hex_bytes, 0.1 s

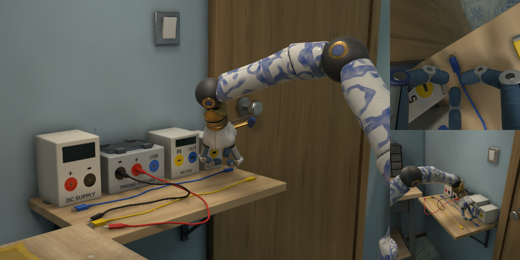R 84 363 1357, 19 82 55, -25 58 -78, 19, tips 0 -18 133, 15 9 132, -15 9 132. Base. Camera 398, 0 20 98, 100 0 0

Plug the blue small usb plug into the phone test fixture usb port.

7F480C812800800800DD0800800800800800800800800800800800800
